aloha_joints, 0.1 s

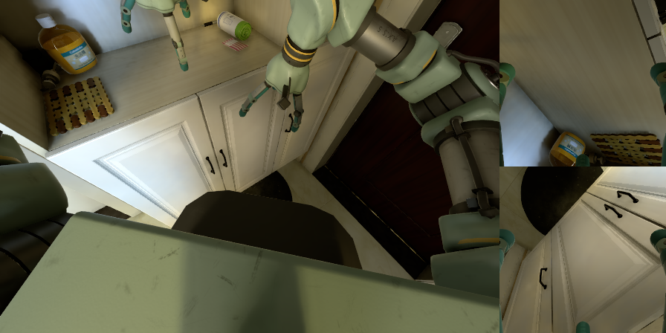R joints 87 15 -68 103 -137 122 163, 474 28 1029, 12 22 -97, 48 84 25, 142, tips 0 -82 146, 71 41 147, -71 41 146. L joints 130 42 -108 103 -129 121 -122, 523 296 1160, 33 32 -89, -63 -62 -46, 142, tips 0 82 147, 71 -41 147, -71 -41 147. Torso joints 338. Camera 93 14 1356, 50 10 -86, 19 -98 0
[2.269, 0.731, -1.887, 1.804, -2.243, 2.118, -2.134, 1.00, 0.000, 0.082, 0.147, 0.071, -0.041, 0.147, -0.071, -0.041, 0.147, 1.521, 0.254, -1.179, 1.789, -2.388, 2.133, 2.851, 1.00, 0.000, -0.082, 0.146, 0.071, 0.041, 0.147, -0.071, 0.041, 0.146, 0.338]

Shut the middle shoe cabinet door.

done
